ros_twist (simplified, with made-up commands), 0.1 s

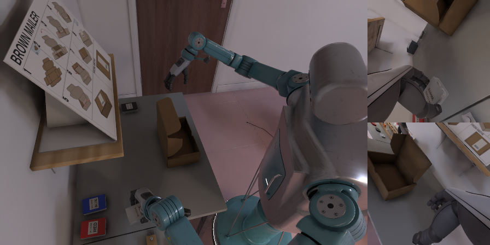R 589 -341 163, -4 -4 -100, 70 71 -5, 74, tips 15 3 124, 21 92 125, 4 92 125. L 584 242 64, 25 20 -95, -63 78 0, 48, tips 15 -15 124, 21 -78 125, 4 -79 125. Base. Camera 446 498 822, 7 -67 -73, -98 -20 9

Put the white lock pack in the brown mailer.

right_twist: {linear: {x: 0.000, y: 0.000, z: 0.000}, angular: {x: 0.00, y: 0.00, z: 0.00}}
right_gripper: {position: 0.075}
right_thumb: {thumb_x: 0.000, thumb_y: 0.000, thumb_z: 0.000}
right_index: {index_x: 0.000, index_y: 0.000, index_z: 0.000}
right_middle: {middle_x: 0.000, middle_y: 0.000, middle_z: 0.000}
left_twist: {linear: {x: 0.000, y: -0.002, z: 0.013}, angular: {x: 0.00, y: 0.00, z: 0.00}}
left_gripper: {position: 0.033}
left_thumb: {thumb_x: 0.000, thumb_y: 0.000, thumb_z: 0.000}
left_index: {index_x: 0.000, index_y: 0.000, index_z: 0.000}
left_middle: {middle_x: 0.000, middle_y: 0.000, middle_z: 0.000}
cmd_vel: {linear: {x: 0.000, y: 0.000}, angular: {z: 0.00}}
